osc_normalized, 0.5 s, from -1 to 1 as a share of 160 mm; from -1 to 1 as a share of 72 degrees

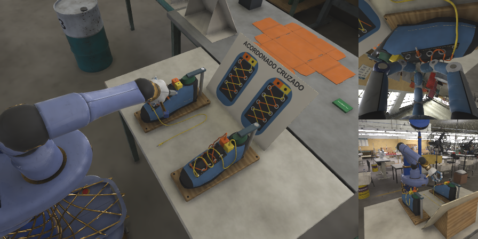R 571 3 157, 51 48 -71, -75 66 -9, 12, tips 0 -15 133, 12 7 132, -12 7 133. Base. Camera 282 -612 856, 31 53 -79, 86 -51 0

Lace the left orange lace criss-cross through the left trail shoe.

[0.007, -0.181, -0.037, 0.301, -0.130, 0.378, 0.83, 0.000, 0.000, 0.000, 0.000, 0.000, 0.000, 0.000, 0.000, 0.000, 0.000, 0.000, 0.000]
